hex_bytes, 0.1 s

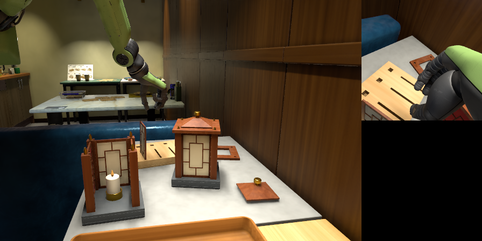R -103 174 899, -10 98 19, 86 -1 51, 23, tips 15 28 124, 23 65 126, 6 66 125, -10 40 66. Base. Camera 402, 0 25 97, 100 0 0

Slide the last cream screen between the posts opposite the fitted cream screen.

8657BF8307FF80D888C2E800800800800800800800800800800800800800800800
